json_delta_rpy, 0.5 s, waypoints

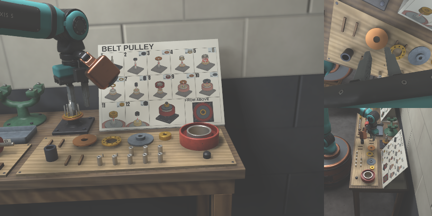R 644 98 125, 0 1 -100, 98 -20 0, 27. Camera 195 -633 418, 69 63 -36, 66 -75 -5

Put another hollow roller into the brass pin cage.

{"arm": {"position": {"x": -54.5, "y": -138.2, "z": -59.1}, "rotation": {"roll": -0.5, "pitch": -0.1, "yaw": 8.8}}}
